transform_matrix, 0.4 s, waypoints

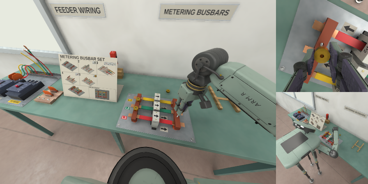R 533 -138 126, 0 0 -100, -42 91 0, 25. Base. Head 12 45. Camera 235 17 503, 69 15 -71, 21 -98 0
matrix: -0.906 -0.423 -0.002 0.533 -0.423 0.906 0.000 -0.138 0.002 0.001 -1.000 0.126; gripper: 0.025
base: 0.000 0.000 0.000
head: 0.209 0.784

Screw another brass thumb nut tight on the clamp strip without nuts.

matrix: -0.899 -0.439 -0.002 0.534 -0.439 0.899 0.001 -0.138 0.002 0.002 -1.000 0.095; gripper: 0.018
